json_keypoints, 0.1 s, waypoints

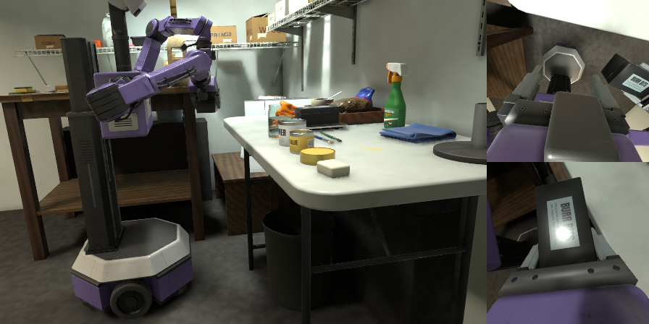R 363 -205 844, 18 68 -71, 97 -25 0, 74. L 380 0 934, 0 0 -100, 0 -100 0, 94. Camera 258 -1555 952, 16 96 -24, 98 -18 -4
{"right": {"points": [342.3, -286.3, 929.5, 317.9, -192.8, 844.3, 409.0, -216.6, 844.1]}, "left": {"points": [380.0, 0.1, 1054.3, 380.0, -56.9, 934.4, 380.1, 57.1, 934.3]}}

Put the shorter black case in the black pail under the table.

{"right": {"points": [342.2, -286.5, 916.2, 320.7, -193.6, 831.0, 406.1, -215.9, 830.9]}, "left": {"points": [380.0, 0.1, 1040.8, 380.1, -56.9, 920.8, 380.1, 57.1, 920.9]}}
